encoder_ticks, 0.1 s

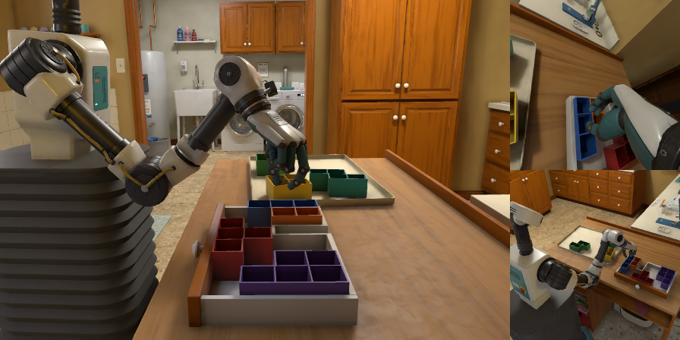R joints 42 -3 103 -22 -106 19, 555 -267 100, -1 0 -100, 86 -51 0, 18, tips 15 31 124, 24 63 125, 7 63 125, -10 41 66, -22 39 60. Torso joints 289. Base. Camera 539 -1022 314, -6 97 -25, 100 5 -1
2523,2013,3220,1799,839,2264,18,15,31,124,24,63,125,7,63,125,-10,41,66,-22,39,60,289,0,0,2048

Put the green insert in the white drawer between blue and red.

2522,2013,3220,1799,840,2264,18,15,30,124,23,63,125,7,63,125,-10,41,65,-21,38,59,289,-14,11,2122
